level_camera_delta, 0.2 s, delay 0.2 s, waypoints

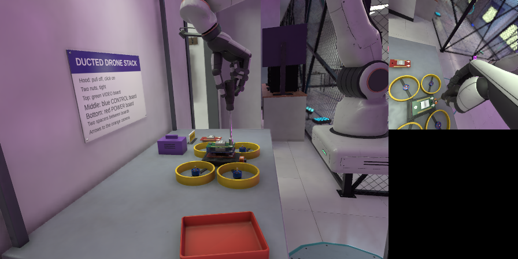R 119 75 815, 0 100 -2, 85 2 53, 23, tips 22 42 177, 34 85 178, 9 88 178, -14 57 86, -30 57 78. Base. Camera 1215, -2 25 97, 100 8 0

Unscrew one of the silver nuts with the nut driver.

R502500500501400501486t501518495i499492497m500491496r499502495l500502496 B500500500
